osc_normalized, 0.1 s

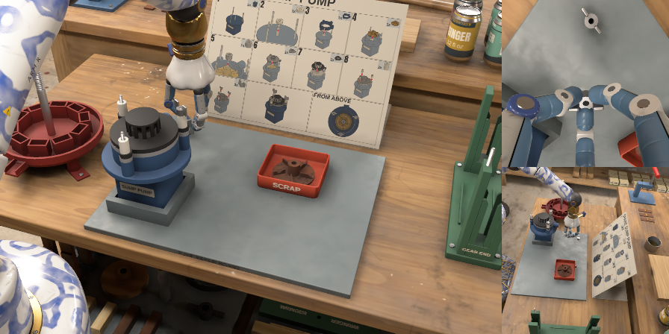R 634 -50 891, 1 0 -100, 24 -97 0, 11, tips 0 -12 146, 11 6 146, -13 7 146. Base. Camera -247 -452 1530, 75 24 -62, 31 -95 1

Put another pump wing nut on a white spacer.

[-0.001, 0.000, 0.140, -0.005, 0.001, 0.286, 1.00, 0.000, 0.000, 0.000, 0.000, 0.000, 0.000, 0.000, 0.000, 0.000, 0.000, 0.000, 0.000]
